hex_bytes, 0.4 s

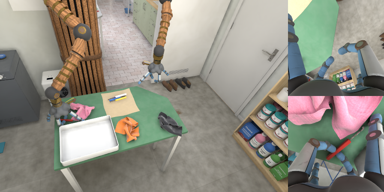R -482 1015 709, 2 100 0, 0 0 -100, 9, tips 0 -14 162, 131 0 170, 0 15 162, -116 0 177. L 170 890 1097, 0 100 0, -50 0 87, 26, tips 0 23 163, 146 0 158, 0 -23 163, -146 0 158. Base. Camera 1860, 7 70 71, 100 -9 0

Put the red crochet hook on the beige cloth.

8047E8713800800800FFF800800800800800800800800800800800800800800800800800800DD5800800800800800800800800800800800800800800800
